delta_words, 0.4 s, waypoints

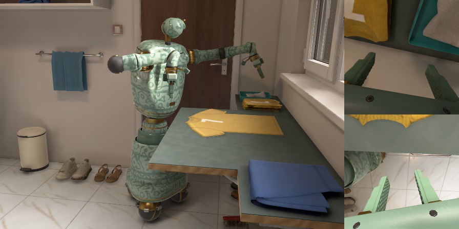R -3 338 1691, 0 100 1, 10 1 -99, 44. L 624 296 2196, 43 90 -8, 17 0 99, 88. Base. Camera 1289, 0 26 97, 100 -1 0

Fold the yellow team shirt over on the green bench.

R right 41 down 4 away 30 tipnear 1 cw 2 tipright 1 L left 14 down 18 near 46 tipnear 1 tipright 1 close 13
